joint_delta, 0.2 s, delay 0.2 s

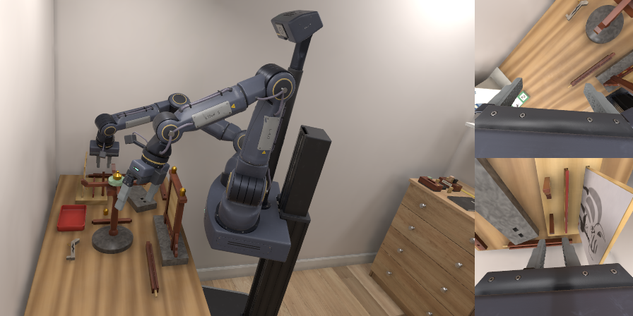R joints 6 73 43 58 -82 82 112, 646 -140 135, 13 -31 -94, 93 37 1, 28. L joints 87 -17 62 117 -5 46 131, 365 362 316, 25 13 -96, -41 -88 -22, 110. Torso joints 569. Base. Camera 169 1124 817, -6 -92 -39, -98 -2 20

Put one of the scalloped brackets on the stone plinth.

R504508494500498491506500 B500500500
